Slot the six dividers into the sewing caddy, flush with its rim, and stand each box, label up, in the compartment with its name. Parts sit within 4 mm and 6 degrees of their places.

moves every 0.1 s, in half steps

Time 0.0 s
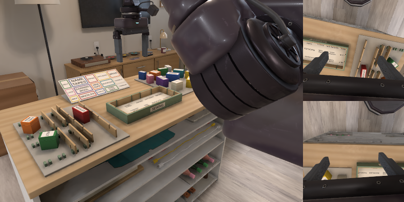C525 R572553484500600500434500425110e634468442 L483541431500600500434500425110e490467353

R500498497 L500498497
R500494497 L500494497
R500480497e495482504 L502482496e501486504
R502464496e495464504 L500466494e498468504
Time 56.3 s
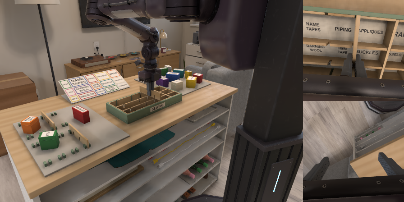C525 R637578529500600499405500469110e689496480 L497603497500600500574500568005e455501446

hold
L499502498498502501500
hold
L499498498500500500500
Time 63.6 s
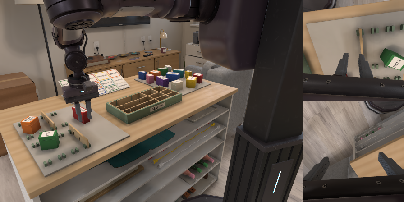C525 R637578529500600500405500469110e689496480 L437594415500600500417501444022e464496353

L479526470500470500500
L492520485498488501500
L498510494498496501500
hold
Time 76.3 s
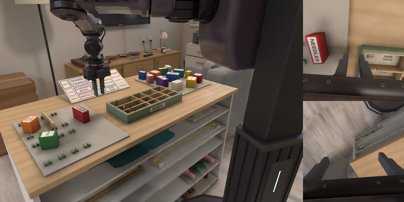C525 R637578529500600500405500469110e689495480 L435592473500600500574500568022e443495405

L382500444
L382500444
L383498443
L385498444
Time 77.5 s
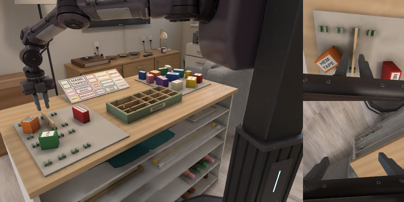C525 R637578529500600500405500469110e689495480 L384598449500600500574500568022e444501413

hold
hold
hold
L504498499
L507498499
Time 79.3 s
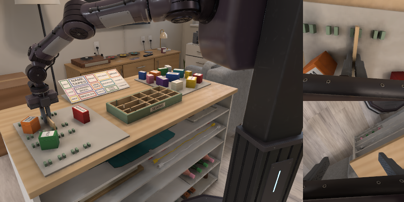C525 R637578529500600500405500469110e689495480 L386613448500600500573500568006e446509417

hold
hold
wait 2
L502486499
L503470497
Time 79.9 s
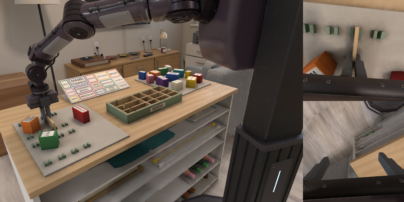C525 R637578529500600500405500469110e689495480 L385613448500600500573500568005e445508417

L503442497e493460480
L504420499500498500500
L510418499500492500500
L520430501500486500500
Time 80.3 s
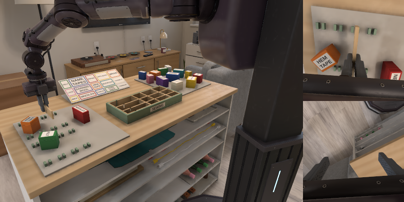C525 R637578529500600500405500469110e689495480 L386598448500600500571500570005e444499410

L529456506500472500500
L542482508499458498500
L554496513499444498500
L564498515500434500500
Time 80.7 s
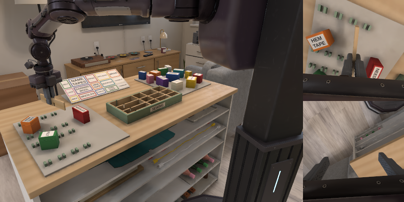C525 R637578529500600500405500469110e689495480 L394592451500600500547500588005e443497402

L570498516500430500500
L571498515500428500500
L571498517500426500500
L571498517502424499500
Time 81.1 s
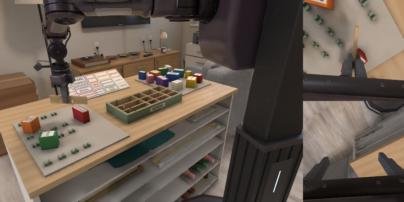C525 R637578529500600500405500469110e689495480 L410592455500600500494500600005e444497395

L571498517502424499500
L570498516500426500500
L571500515499426498500
L571498517500426500500
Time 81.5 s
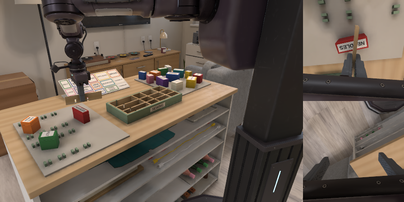C525 R637578529500600500405500469110e689495480 L425592459500600500441500581005e444497392

L571498517500426500500
L570498516502424499500
L570498516502424499500
L570500516500426500500
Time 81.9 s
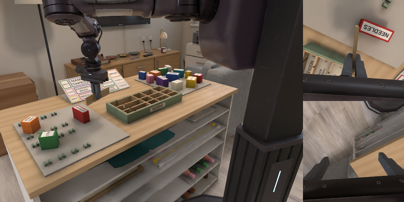C525 R637578529500600500405500469110e689495480 L440592463500600500407500537005e444497393

L571500517500426500500e494498527
L570498519502426499500e495498531
L568498517502426499500e497500530
L569498514500426500500e498504534
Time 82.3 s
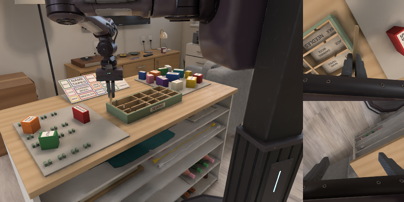C525 R637578529500600499405500469110e689496480 L456592467500600500402500481005e444497399

L563498514500430500500e498502537
L556504512500438497500
L545524511502452499500
L532542506500466500500
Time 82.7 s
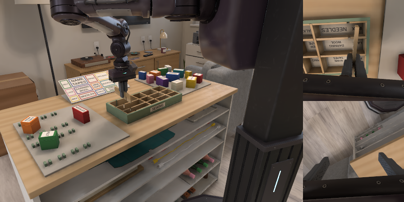C525 R637578529500600500405500469110e689495480 L468595470500600500420500440005e443499406

L518542503500480500500
L508530501502490499500
L503514497
L500504497
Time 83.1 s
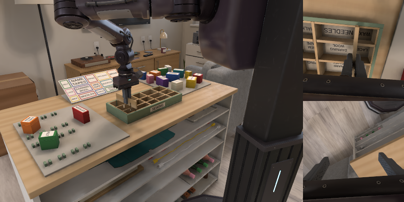C525 R637578529500600499405500469110e689495480 L471602471500600500427501432005e444501409

hold
hold
hold
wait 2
L497498497
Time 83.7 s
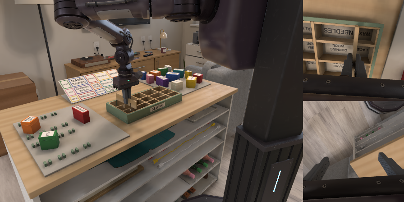C525 R637578529500600500405500469110e689495480 L470602471500600501427501432005e444501409

hold
hold
hold
L499504498
L499508498500500503500
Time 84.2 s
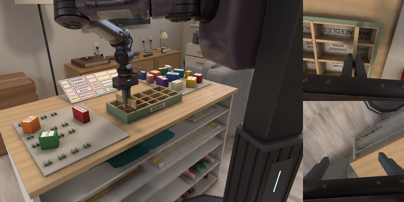C525 R637578529500600500405500469110e689495480 L470602471500600501427501432005e444501409

L499506498
hold
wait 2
L500500497
L499502496500500497500
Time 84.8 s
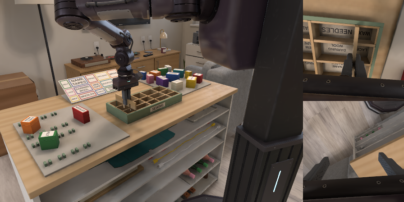C525 R637578529500600500405500469110e689495480 L470603471499600500427500432005e444501410

hold
hold
hold
L502502499
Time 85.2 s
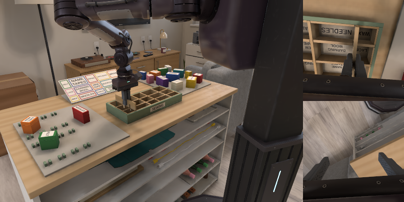C525 R637578529500600500405500469110e689495480 L470603471500600501426501432005e444501409

L502506499498500501500
L502508499
L502508499
L500508497
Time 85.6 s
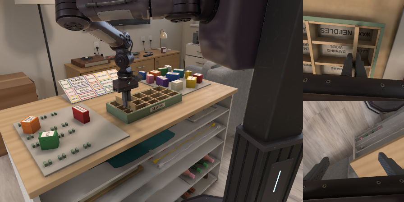C525 R637578529500600499405500469110e689495480 L470605471500600500427500432005e444502410

L500508497
L500510497
L500510497
L500508497
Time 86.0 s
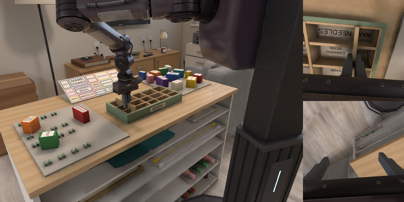C525 R637578529500600500405500469110e689495480 L470608471500600500426500432005e444503411

L502508499
L502510499
L500510497
L500510497
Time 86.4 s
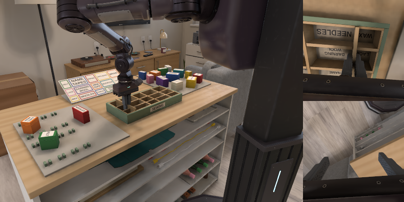C525 R637578529500600500405500469110e689495480 L470610471500600500426500432005e444503412

L500508497
L502508499
L502508499
L500510497
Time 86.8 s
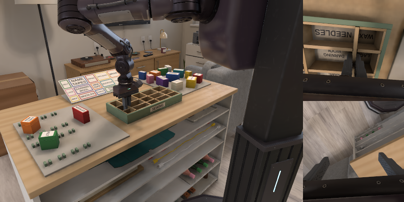C525 R637578529500600500405500469110e689495480 L470612471500600500426500432005e444504412

L500510497
L499508498
L499508498
hold
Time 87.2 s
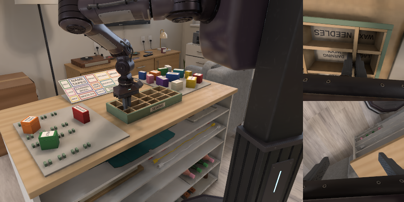C525 R637578529500600500405500469110e689495480 L470612471499600501426500432005e444505412

L499500498500500500500
hold
hold
hold
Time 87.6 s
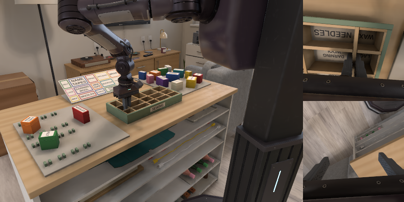C525 R637578529500600499405500469110e689495480 L470612471499600501426500432005e444505412

hold
hold
L500500500499500498511
hold
hold
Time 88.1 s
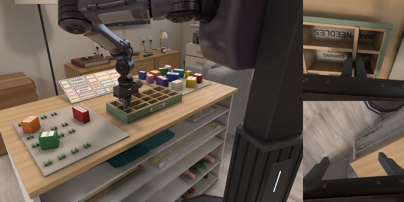C525 R637578529500600500405500469110e689495480 L470612471499600500426500432006e444505413

hold
hold
hold
L502494496
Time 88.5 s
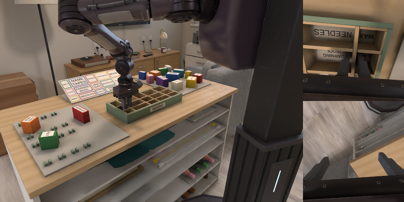C525 R637578529500600499405500469110e689495480 L470613471500600500426500432016e444505413

L500484497
L497466497500502500500
L493438492500506500500
L484420482500514500500
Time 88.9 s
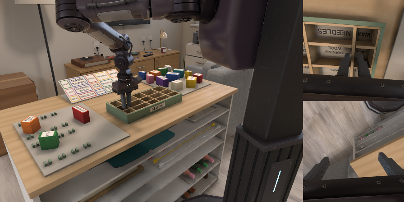C525 R637578529500600499405500469110e689495480 L469605470500600500425500434016e444502409

L467418465500532500500
L448434444500550500535
L428462425499566498500
L415484412499580498500
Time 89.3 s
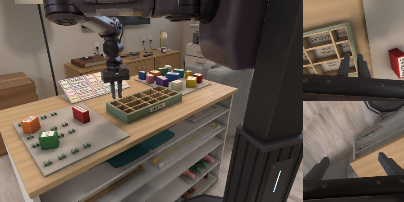C525 R637578529500600500405500469110e689495480 L458591459500600500407500464016e445497391

L410496406500586500500
L410500406500586500500
L410500406500588500500e527494428
L411500408500588500500e528496441
